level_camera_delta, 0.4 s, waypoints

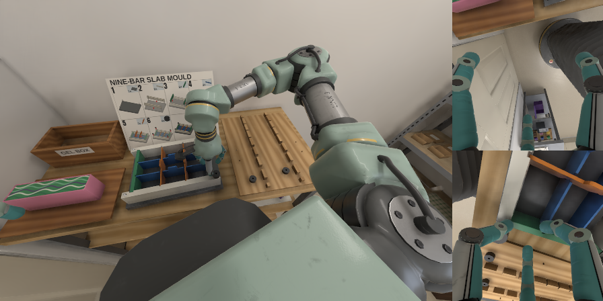R -55 451 307, 0 100 0, -8 0 100, 45, tips 0 -33 148, 25 15 147, -26 15 146. L -403 241 35, 0 100 0, 88 0 47, 142, tips 0 82 147, 71 -41 147, -71 -41 147. Base. Head -28 50. Camera 540, 0 77 64, 100 0 0

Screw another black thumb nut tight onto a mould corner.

R540500495500500500497t500504499i501500500m500500500 L502499500500500500500 B500500500
